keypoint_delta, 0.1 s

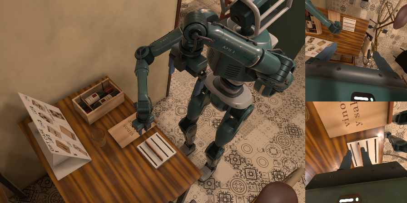R -10 1143 687, 0 100 0, 76 0 65, 28. L 124 604 558, 0 100 0, 64 0 -77, 110. Base. Camera 2025, 3 79 61, 100 -4 0

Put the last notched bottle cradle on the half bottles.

R537517466499499500499500499 B500500500
